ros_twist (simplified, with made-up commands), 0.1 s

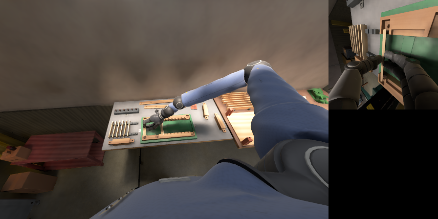R 613 -1 52, 12 69 -71, -12 -70 -70, 0, tips 0 -12 176, 15 10 178, -15 10 178. Base. Head -15 50. Camera 131 -27 837, 61 -16 -77, -26 -97 0

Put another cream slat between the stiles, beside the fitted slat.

twist: {linear: {x: -0.002, y: -0.010, z: 0.089}, angular: {x: 0.00, y: 0.00, z: 0.00}}
gripper: {position: 0.000}
thumb: {thumb_x: 0.000, thumb_y: 0.000, thumb_z: 0.000}
index: {index_x: 0.000, index_y: 0.000, index_z: 0.000}
middle: {middle_x: 0.000, middle_y: 0.000, middle_z: 0.000}
cmd_vel: {linear: {x: 0.000, y: 0.000}, angular: {z: 0.00}}
head: {pan: 0.00, tilt: 0.00}
